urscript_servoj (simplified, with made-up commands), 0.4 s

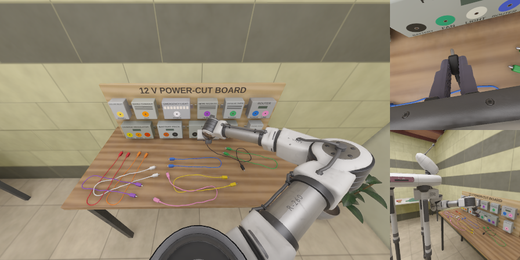R joints 61 104 -103 116 67 -53 62, 801 -31 909, 54 4 -84, 8 -100 0, 13. Torso joints 642. Base. Camera 254 5 1442, 76 4 -65, 6 -100 0
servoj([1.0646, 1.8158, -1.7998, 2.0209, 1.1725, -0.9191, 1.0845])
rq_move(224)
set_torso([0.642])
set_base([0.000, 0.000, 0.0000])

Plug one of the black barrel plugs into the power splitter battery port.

servoj([0.8676, 1.7472, -1.8386, 1.9438, 1.0902, -0.9782, 1.2162])
rq_move(254)
set_torso([0.640])
